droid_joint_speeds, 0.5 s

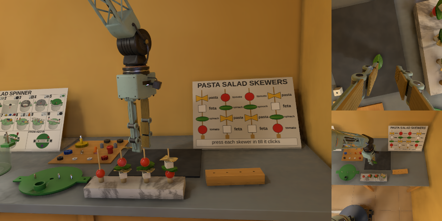R joints -30 39 102 0 40 83, 697 379 100, -2 -1 -100, -81 -59 2, 45. Torso joints 155. Base. Camera 405 -496 404, 40 89 -21, 90 -42 -6

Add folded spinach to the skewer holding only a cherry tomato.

[0.00, 0.09, -0.10, 0.01, 0.02, 0.06, 0.74, 0.000, 0.000, 0.000, 0.000]
